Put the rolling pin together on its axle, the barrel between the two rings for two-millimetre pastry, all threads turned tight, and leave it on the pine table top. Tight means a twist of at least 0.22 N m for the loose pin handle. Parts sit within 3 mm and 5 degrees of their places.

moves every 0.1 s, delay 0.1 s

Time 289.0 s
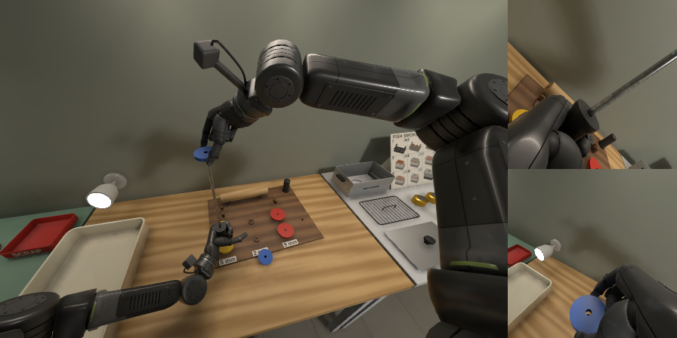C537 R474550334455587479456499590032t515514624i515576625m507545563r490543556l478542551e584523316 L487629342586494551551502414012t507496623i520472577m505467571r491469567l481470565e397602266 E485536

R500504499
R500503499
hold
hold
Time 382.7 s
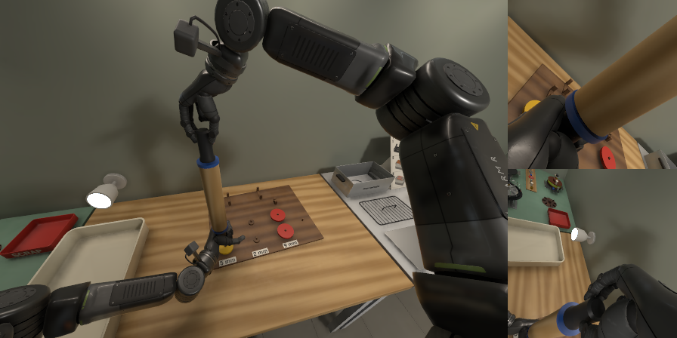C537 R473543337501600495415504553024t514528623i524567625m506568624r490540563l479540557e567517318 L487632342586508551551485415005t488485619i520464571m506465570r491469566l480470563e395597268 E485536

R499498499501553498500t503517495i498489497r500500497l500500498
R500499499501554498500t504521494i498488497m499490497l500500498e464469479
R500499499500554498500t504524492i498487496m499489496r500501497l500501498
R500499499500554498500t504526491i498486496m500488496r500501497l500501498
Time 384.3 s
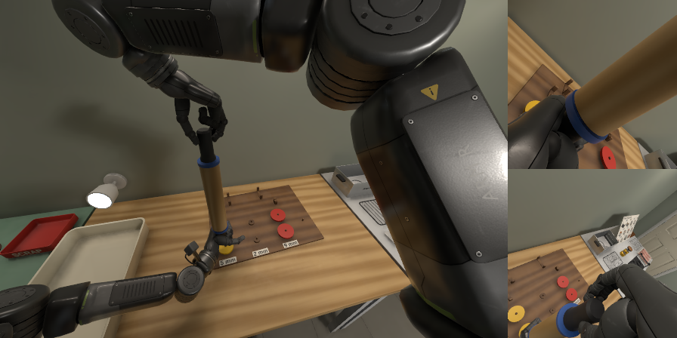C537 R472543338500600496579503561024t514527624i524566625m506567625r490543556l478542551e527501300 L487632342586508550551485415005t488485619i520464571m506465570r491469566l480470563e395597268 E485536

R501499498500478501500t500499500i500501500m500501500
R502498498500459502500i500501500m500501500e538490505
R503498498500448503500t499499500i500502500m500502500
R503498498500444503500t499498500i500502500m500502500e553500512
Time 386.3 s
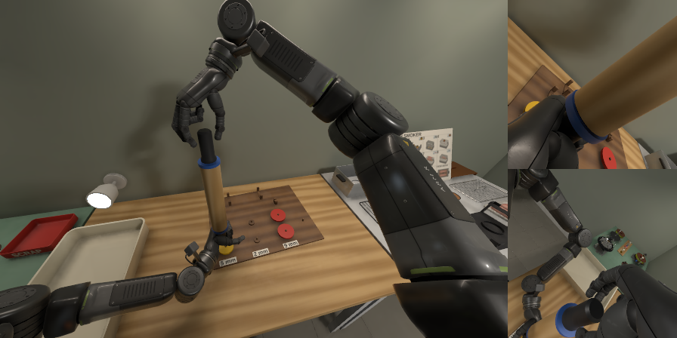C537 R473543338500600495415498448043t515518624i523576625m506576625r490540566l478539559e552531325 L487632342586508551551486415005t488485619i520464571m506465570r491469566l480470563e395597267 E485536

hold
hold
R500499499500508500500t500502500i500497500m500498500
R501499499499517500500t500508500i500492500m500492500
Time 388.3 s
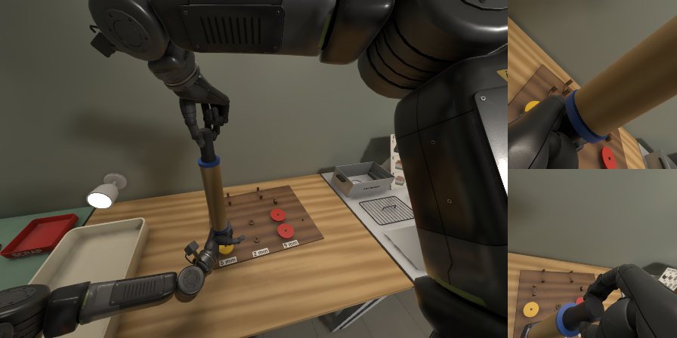C536 R473543338499600496542504591023t514528624i524566626m506566625r490541558l478541553e541498302 L487632342586508550551486415005t488485619i520464571m506465570r491469566l480470563e395597268 E485536

R501499498500534498500
hold
Ri497483495r500501499
hold
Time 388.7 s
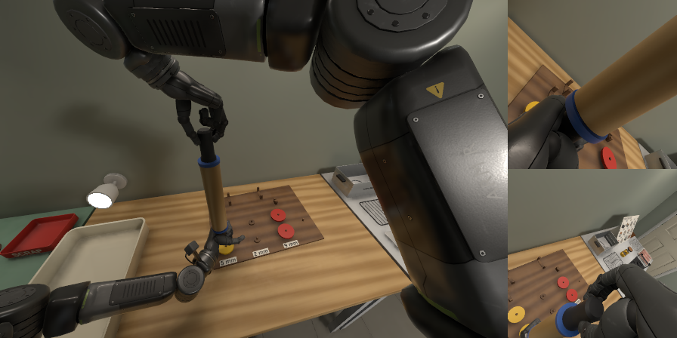C537 R473543338500600497579502561023t515528624i524567626m506565625r490542557l478542551e529500300 L487632342586508550551485415005t488485619i520464571m506465570r491469566l480470563e395597268 E485536

hold
hold
Rt503521493i498487496m499491496
R501499499500495501500t501507498i499495499m500497499e505502505
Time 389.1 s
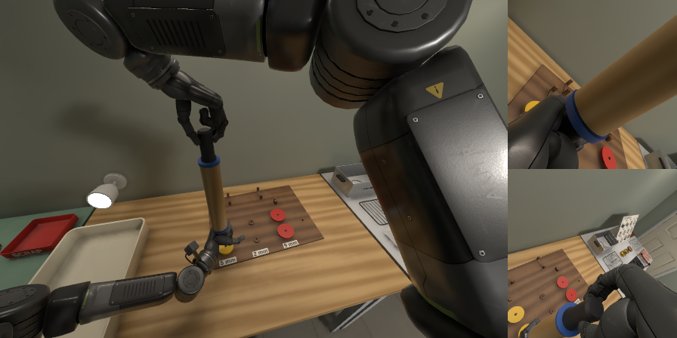C536 R473543338499600497579502561023t515528624i524567626m506565625r490542556l478542551e528500300 L487632342586508550551486415005t488485619i520464571m506465570r491469566l480470563e395597268 E485536

R501498499500478502500t500499500i500501500m500501500e520493501
R502498499500459502500t500499500e537486499
R503498498500447502500t499499500i500502500m500502500
R503499498500444502500t499499500i500502500m500502500
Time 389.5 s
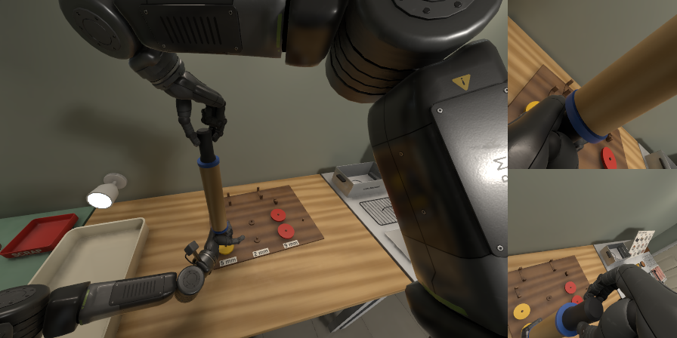C537 R473543338499600496560504580027t516525624i524568626m506567625r490542556l478542551e536498300 L487632342586508550551485415005t488485619i520464571m506465570r491469566l480470563e395597268 E485536

R502499499500445503500t499495500i500506500m500506500r500499502l500499501
R501499499500445503500t500491500i500507500m500510500r500497503
R501499499500444503500t500493500m500507500r500499506l501498505
R501499498500445502500t500497500i500502499r500499504l501499504e539531521
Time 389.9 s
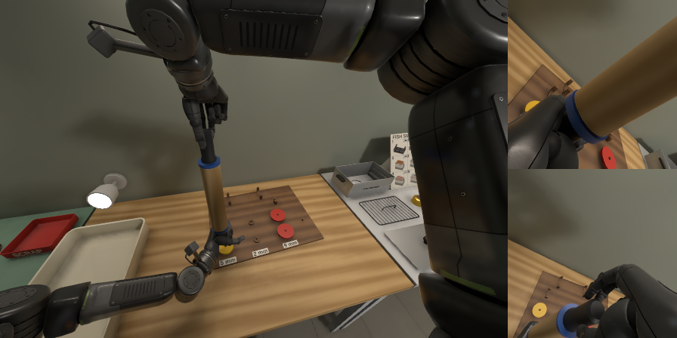C536 R473543338499600495488505599038t515521624i524574626m506573625r490541558l478541551e555502308 L487632342586508551551486415005t488485619i520464571m506465570r491469566l480470563e395597268 E485536

R502499498500445502500r500500503l501498504
R501499498500444503500r500500502l500499505
R501499499500445503500r500500502e511537520
R501500499500445503500r500500502
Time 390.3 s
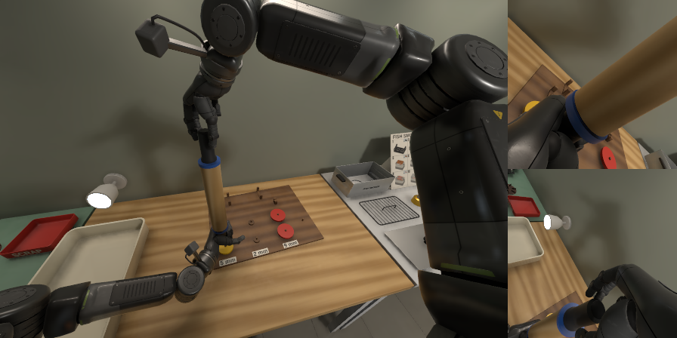C537 R473543338500600495423503564044t515517624i524576625m506576625r490540562l479539557e568515316 L487632342586508551551486415005t488485619i520464571m506465570r491469566l480470563e395597268 E485536

R501499499501445503500r500500502
R500499499501444502500r500500502
R500499499501444502500e464520512
R500500498500447502500
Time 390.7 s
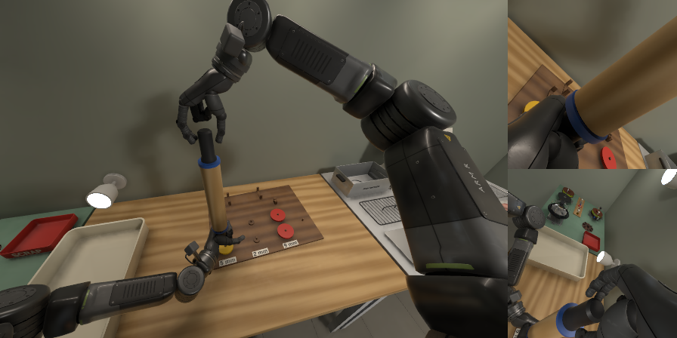C537 R473543338500600495400500495044t515517624i524576625m506576625r490540565l478539560e564528323 L487632342586508551551486415005t488485619i520464571m506465570r491469566l480470563e395597268 E485536

R500499498500465502500
R500499498500484501500
hold
hold
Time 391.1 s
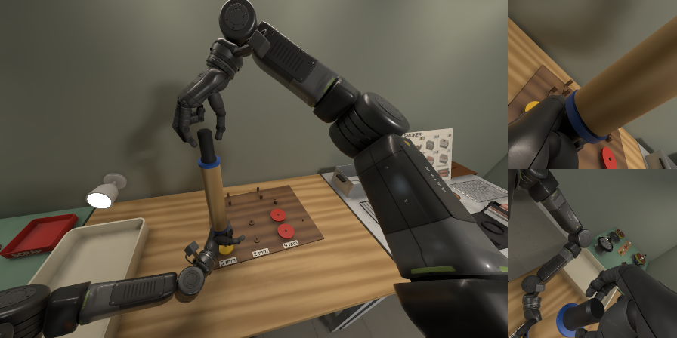C537 R473543338500600495415497448044t515518624i524576625m506576625r490540566l478539560e553532325 L487632342586508551551486415005t488485619i520464571m506465570r491469566l480470563e395597267 E485536

hold
hold
R500499499501508500500t500503500i500498500m500498500
R499499499501518499500t500508500i500492500m500492500
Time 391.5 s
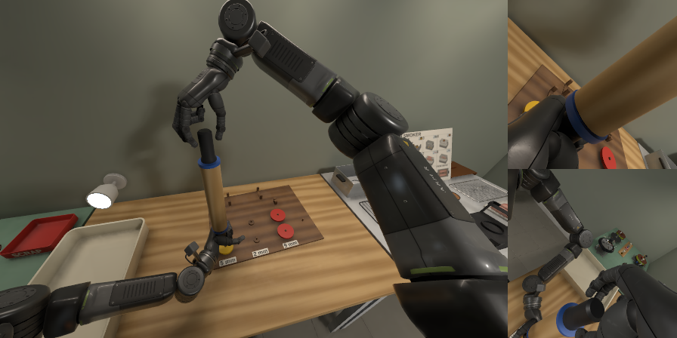C537 R473543338500600495415498447044t515518624i524576625m506576625r490540566l478539560e552532325 L487632342586508551551486415005t488485619i520464571m506465570r491469566l480470563e395597268 E485536

R501499499500533498500t500512500i500489500m500488500e528491496
R501499499500545498500t500511500i500488500m500488500
R502498499500551498500t500511500i500488500m500488500
R501499498500553499500t502507498i499497499m500499499e527473484
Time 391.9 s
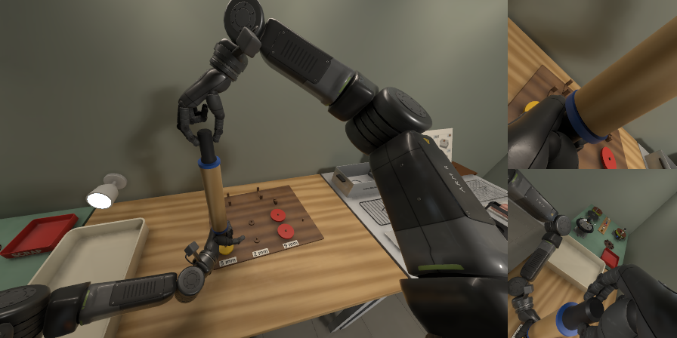C537 R473543338501600495401500484026t514525625i525567626m506566626r490540566l478539560e562529323 L487632342586508550551486415005t488485619i520464571m506465570r491469566l480470563e395597267 E485536

R500499498500554499500t504524491i497492496m500493495r500501498l501501498
R499499498500553498500t507538483i496486493m499487491r500500497
R499499499500554498500t507538482i497481492m499483491l501500497
R499499499500553498500t507537483i497477492m499481491r500500497l500500497e481464479
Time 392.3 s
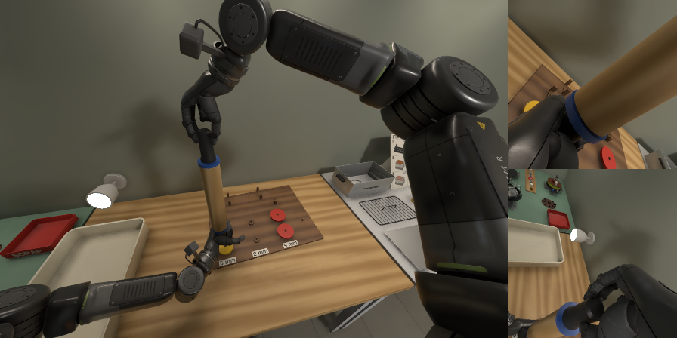C537 R473543338500600495415503553024t514528624i524568625m506566625r490541564l479540558e568517317 L487632342586508550551486415005t488485619i520464571m506465570r491469566l480470563e394597268 E485536

R500498499500554498500m500481492r500500497
R500498498500554498500l500500498
R500498499500554498500r500500497l501501498e457473480
R500498499500554498500
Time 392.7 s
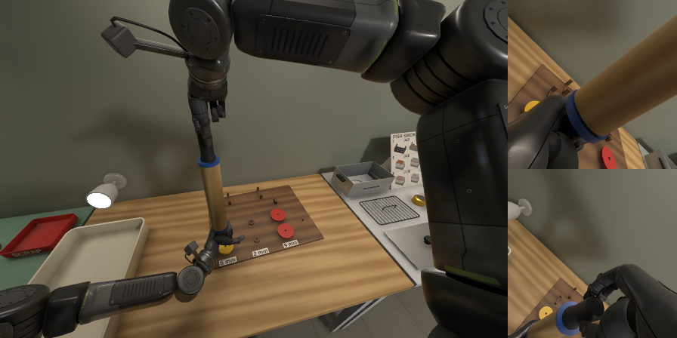C537 R473543338500600495471505596023t514529624i525567625m506566625r491540561l479540555e560504309 L487631342586508550551486415005t488485619i520464571m506465570r491469566l480470563e395597268 E485536

R500498499500554498500r499501497l500501498
R500499498500554497500e447494485
R500499498499554497500
R501498498499550498500r500501499l500501498e453511496
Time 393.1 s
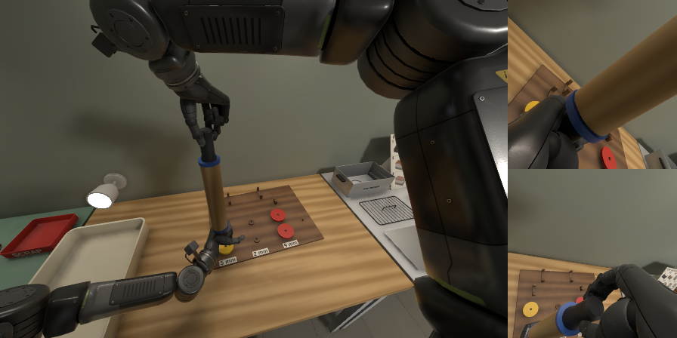C536 R473543339499600496542504591023t514529624i525567625m506566625r490541558l479541553e541498302 L487632342586508550551485415005t488485619i520464571m506465570r491469566l480470563e395597268 E485536

R501498498500533499500
R502499499
R502498499500503500500t507537483r500501499
hold
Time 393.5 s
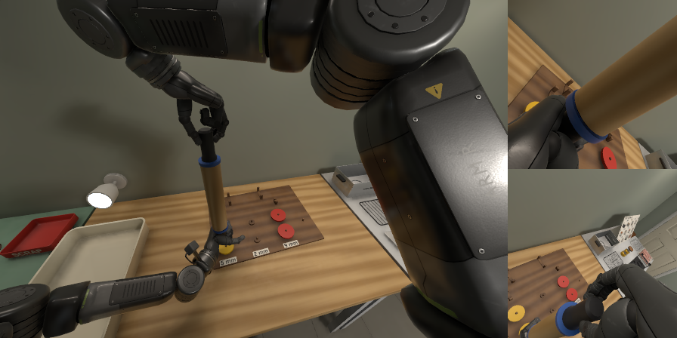C537 R474543338499600496579503561023t514529624i525567625m506566625r490542557l478542551e529501301 L487632342586508550551485415005t488485619i520464571m506465570r491469566l480470563e395597268 E485536

hold
R501499499
Rt504520494i498488497m499490497
R501499499500499500500t499500500i500499500m500499500
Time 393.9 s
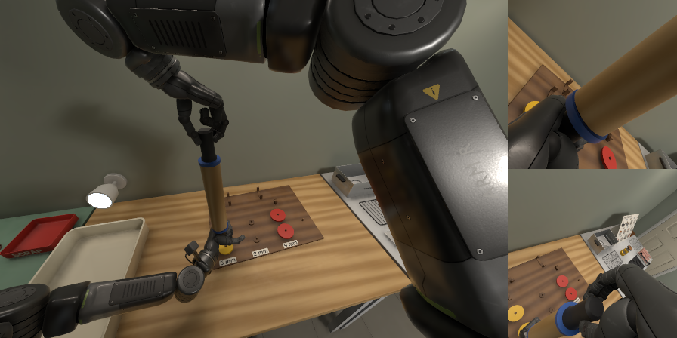C536 R473543338499600495579503561023t514529624i525567625m506566625r490542556l478542551e528501301 L487632342586508550551486415005t488485619i520464571m506465570r491469566l480470563e395597268 E485536

R502498499500487501500t500499500i500501500m500501500
R502498499500467502500t500499500i500502500m500502500e529487497
R502498499500452503500t500499500i500502500m500503500
R503499498501446503500t500498500i500502500m500503500
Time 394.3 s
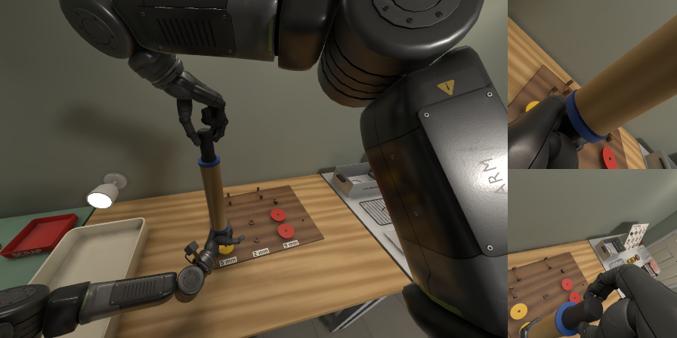C537 R473543338499600495566504575027t515526624i525569626m506567625r490542556l478542551e534499301 L487632342586508550551485415005t488485619i520464571m506465570r491469566l480470563e395597268 E485536

R502499498501444503500t500491500i499507500m500509500r500500503l500499503
R501499499501444502500t500491500i499506500r500499504
R500499499500444502500t500494500m500505500r500497504l501498506e547522521
R500499499500445503500r500499505
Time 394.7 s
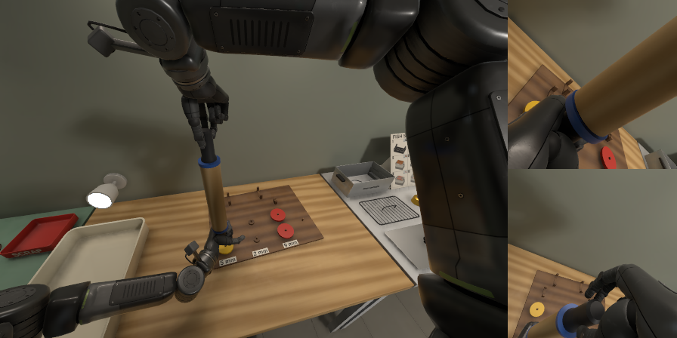C536 R473543338500600495498505600041t515519624i524575626m506575625r490542559l478541553e553501307 L487632342586508550551486415005t488485619i520464571m506465570r491469566l480470563e395597268 E485536

R501499498500445503500m500499500l500500503
R502499498500445503500r500500504l500500502e527536521
R502499499500445502500t501501500l500500502
R500499499500444503500r500500502
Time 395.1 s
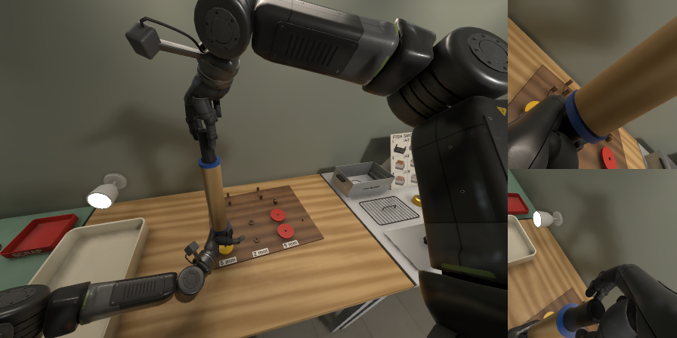C537 R473543338500600495430504572044t514517624i524576626m506576625r490541564l478540557e567513315 L487632342586508551551486415005t488485619i520464571m506465570r491469566l480470563e395597268 E485536

R500500499500444503500
R500500499500444503500r500500501e481530517
R500499498501444502500
R500498498501444503500
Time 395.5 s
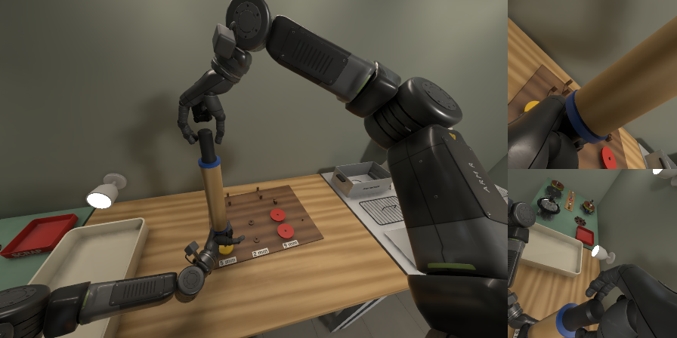C537 R473543338500600495400500505043t515518624i524576626m506576625r490540566l479540559e565527322 L487632342586508551551486415005t488485619i520464571m506465570r491469566l480470563e395597267 E485536

R500499498501455502500
R500500498500475501500
R500499498500492500500
R502499498
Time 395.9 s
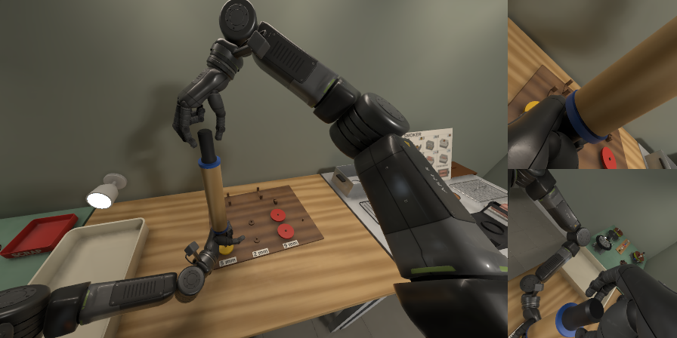C537 R473543338500600495414498448043t515518624i524576626m506576625r490540566l479540559e553532325 L487632342586508551551486415005t488485619i520464571m506465570r491469566l480470563e395597267 E485536

hold
R501499499501502500500t500503500i500496500m500497500
R500499500500508500500t500508500i500490500m500492500
R500499499500517499500t500512500i500486500m500488500e516495498
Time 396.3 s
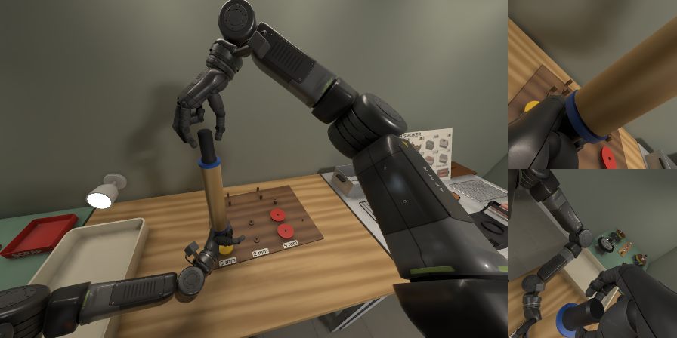C537 R473543338500600496415498448042t515518624i524576626m506575625r490540566l479540559e552532325 L487632342586508551551486415005t488485619i520464571m506465570r491469566l480470563e395597268 E485536

R501499499500532499500t500511500i500486500m500488500
R501498498500544498500t500505500i499497499m500491500
R501498498500551498500t503514496i498493497m500496497r500500499l500500499e533479488
R500499498500553498500t505530489i497487494m500491494r500500497l500500497
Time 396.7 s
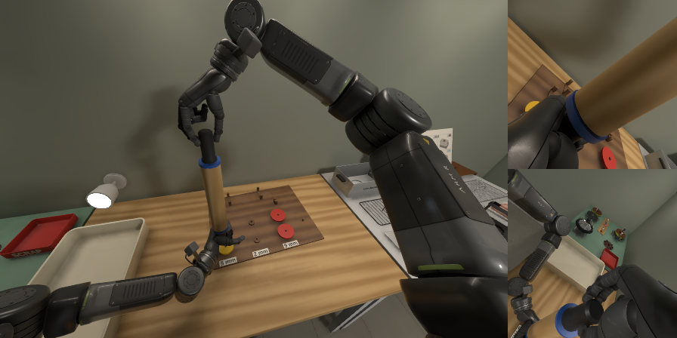C537 R473543338500600495401500484026t513524625i525565627m506565626r490540566l479540559e562529323 L487632342586508550551486415005t488485619i520464571m506465570r491469566l480470563e395597267 E485536

R500499498500554498500i498486495m499490494
R499499498500553498500t505527490i498485495r500500497l501501498e504465480
R499499499500553498500t505525491i497484495r500500497l501501498
R499498499500554498500t505527490i497483495m500488495l501501498
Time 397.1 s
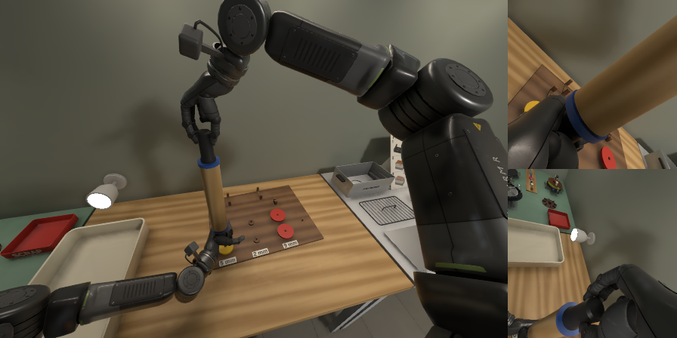C537 R473544338500600495415503552023t514528624i525566626m506566625r490540563l479540556e568517317 L487632342586508550551486415005t488485619i520464571m506465570r491469566l480470563e395597268 E485536

R499498499500554498500t506531488i496481494m500486494r500500497l500500498e471465479
R499498499500554498500t506534485i496479492m500485493r500500497l500500498
R500499499500554497500t506536484i496478492m500484493l500500498
R500499499500554497500r500501498l500501498e452480480
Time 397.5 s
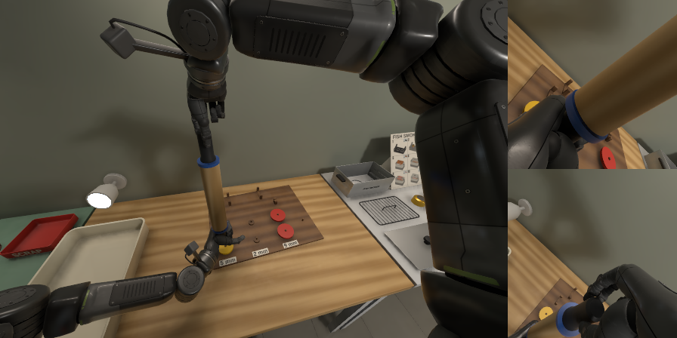C537 R473543338500600495471505596023t514528624i524566626m505565625r490540559l479541554e559503309 L487632342586508550551486415005t488485619i520464571m506465570r491469566l480470563e395597268 E485536

R500499499500554497500l500501498
R500498499500554498500
R500498499500553498500r499501499
R501499499499550498500
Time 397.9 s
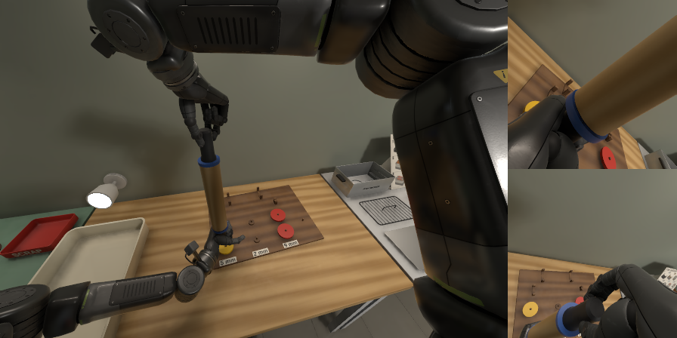C536 R473543339499600496542504590023t514528624i523566626m506565625r491541558l479542551e541498302 L487632342586508550551485415005t488485619i520464571m506465570r491469566l480470563e395597268 E485536

R501499498499533498500
R501499498499515499500t507536484r500501499
Rt506533486i497479492m500485493
Rt505525490i498483494m500489495r500501499
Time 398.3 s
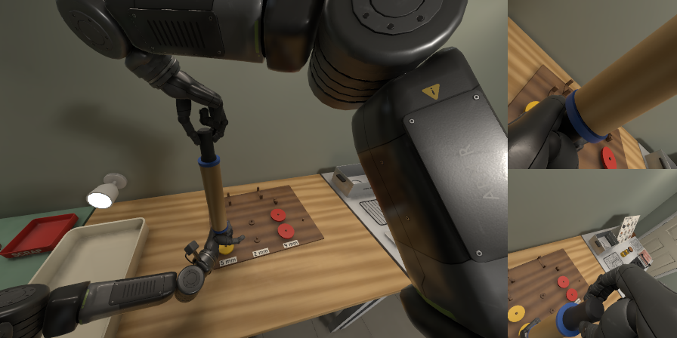C537 R473543339500600495579503561023t514528624i523566626m506565625r490542557l478542551e528501300 L487632342586508550551485415005t488485619i520464571m506465570r491469566l480470563e395597268 E485536

Rt505525491r500501499
hold
Rt503520494i498488496m500492497
R501499499500499500500t501507498i499496499m500497499
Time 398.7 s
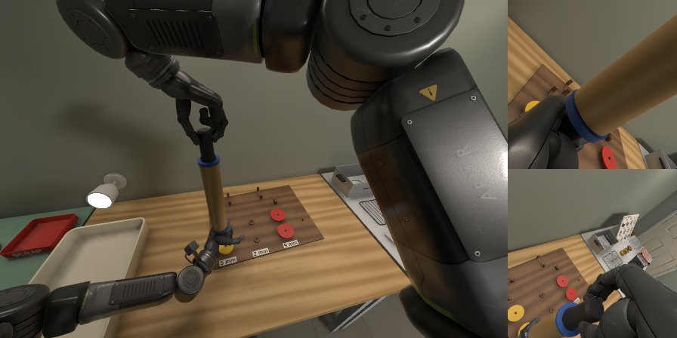C537 R473543339500600495579503561023t515527624i524566626m506565624r490543556l478542551e527501301 L487632342586508550551485415005t488485619i520464571m506465570r491469566l480470563e395597268 E485536

R502499499500495500500t500499500i500501500m500501500e505502505
R502498499500478501500t500499500i500501500m500501500e521498507
R502498499500459503500t500499500i500502500m500502500
R502498498500448503500t499498500i499502500m500503500e550495509
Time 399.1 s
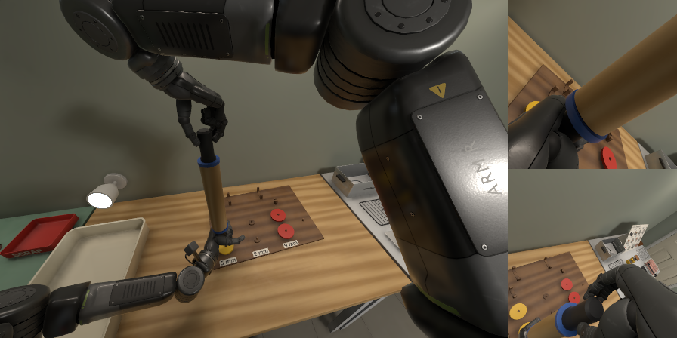C537 R473544339500600495566504575028t515525624i524568626m506567625r490543556l478542551e531501302 L487632342586508550551485415005t488485619i520464571m506465570r491469566l480470563e395597268 E485536

R503498498500445503500t499495500i499505500m500506500r500499502l500499501
R502499498501445503500t500492500i500507500m500510500r500497503l501498503
R501499498501445503500t500494500m500507500r500498506l500498505
R501499498500445503500t500497500m500503500r500499504l500499503
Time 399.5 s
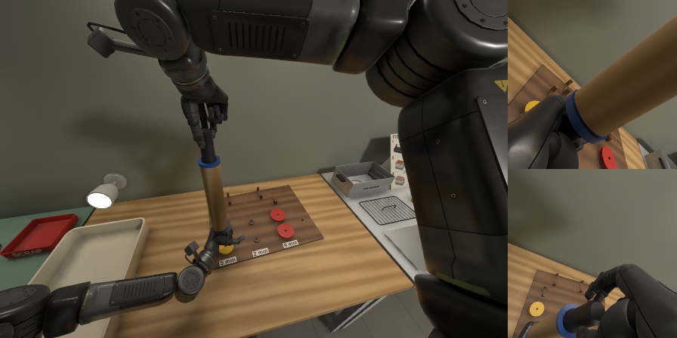C536 R473543338500600495498505600041t515519624i524574626m506575625r490541558l479540553e550501307 L487632342586508550551486415005t488485619i520464571m506465570r491469566l480470563e395597268 E485536

R501499499500444503500r500500503l500500502
R501499499500444503500r500500502l500500502
R502499498500445503500r500500502e521536519
R501499498500445503500r500500502
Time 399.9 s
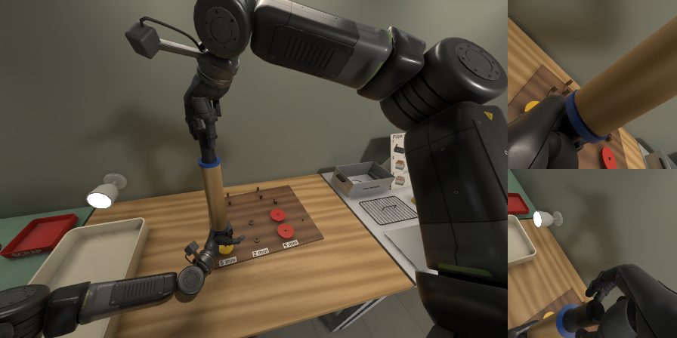C537 R473543338500600495430504571044t515517624i524576626m506576625r490540562l478539556e565514316 L487632342586508551551486415005t488485619i520464571m506465570r491469566l480470563e395597268 E485536

R501499498500444503500r500500502l501500502
R501500499500444503500r500500502
R500500499501445503500r500500502e475525514
R500500499501444503500l500500501
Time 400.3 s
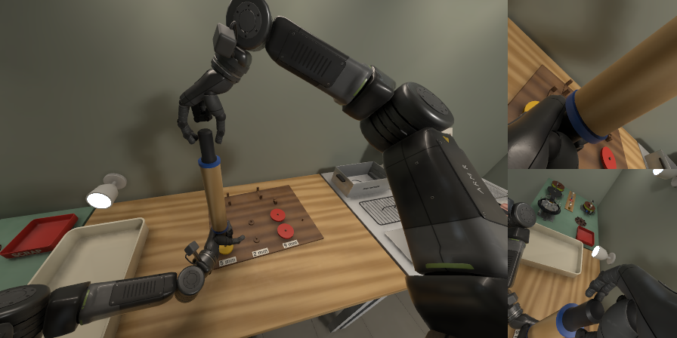C537 R473543338500600495400500504044t515517624i524576626m506576625r490540565l479539558e565527322 L487632342586508551551486415005t488485619i520464571m506465570r491469566l480470563e395597268 E485536

R500499498501447502500e460508505
R500499498500465502500
hold
R502499498501497500500
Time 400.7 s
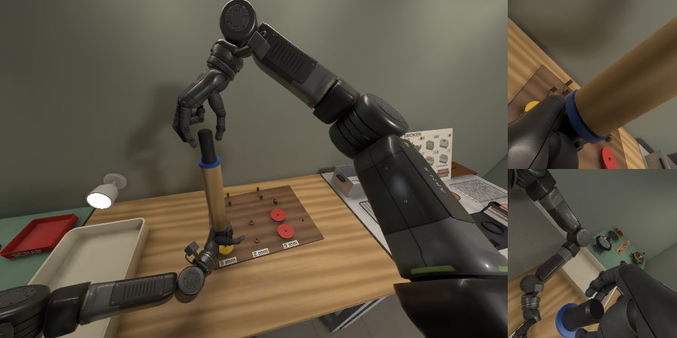C537 R473543338499600495414497448044t515517624i524576626m506576625r490540566l478539559e553532325 L487632342586508551551486415005t488485619i520464571m506465570r491469566l480470563e395597267 E485536

hold
hold
R500499499500508499500t500506500i500493499m500495500
R499499499500518499500t500511500i500488499m500490500
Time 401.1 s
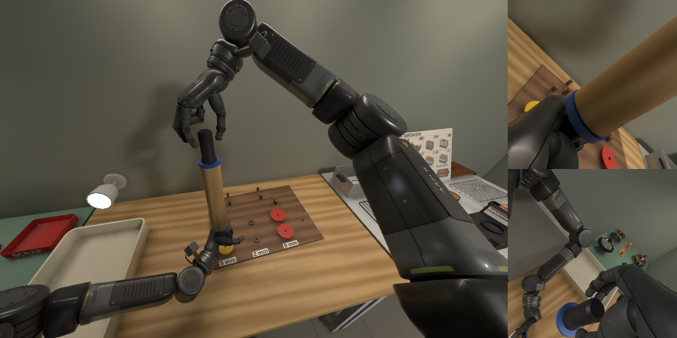C537 R473543338500600496415498448043t515517624i524576626m506576625r490540566l478539559e552532325 L487632342586508551551486415005t488485619i520464571m506465570r491469566l480470563e395597268 E485536

R500498499500533498500t500511500i500487500m500489500e527491496
R501498498500545498500t500510500i499489500m500489500
R501498498500552498500t501500500i499500500m501498500e533478488
R501499498500553498500t503515496i498495498m500496498r500500499l500500499
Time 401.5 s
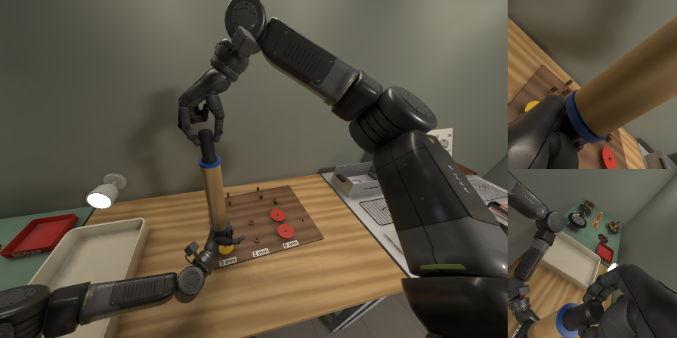C537 R473543338501600495400500493026t513524625i524564626m506565626r490540566l478539559e561529323 L487632342586508550551486415005t488485619i520464571m506465570r491469566l480470563e395597267 E485536

R500499498500553498500t506531488i498489495m500490494r500500497l501500497
R499499498500553498500t507540483i497482493m499483492e504465481
R498499499500554498500t506537484i497481493m499483492r500500497
R498499499500554498500t506537483i497478492m499480491r500500497l501500498
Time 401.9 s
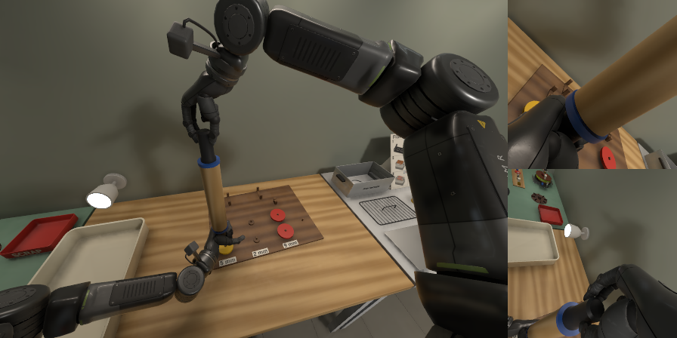C537 R473543338501600495420503560023t514528624i524566625m506566625r490540563l479539557e568518317 L487632342586508550551486415005t488485619i520464571m506465570r491469566l480470563e395597268 E485536

R499499499500554498500l500500498e472465479
R499499499500554498500r500500497l500500498
R500498499500554498500r500500497l500500498
R500499499500554498500e452480481
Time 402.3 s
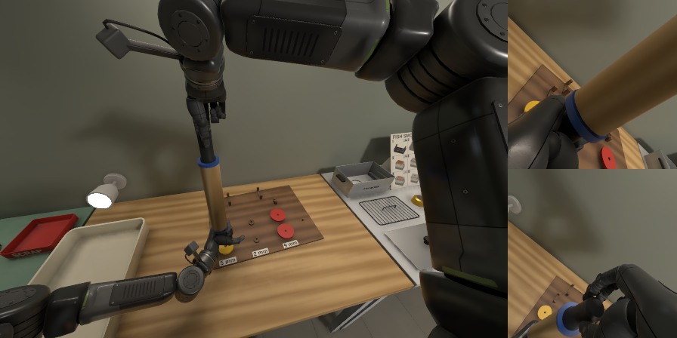C536 R473544338499600495480505598022t514528624i526566625m506566625r490540560l479539554e559504310 L487632342586508550551486415005t488485619i520464571m506465570r491469566l480470563e395597268 E485536

R500499499500553497500r500501497l500501498
R500499499500553497500
R500498499500553498500
R500499499500551498500i495478492r499501499l500501499
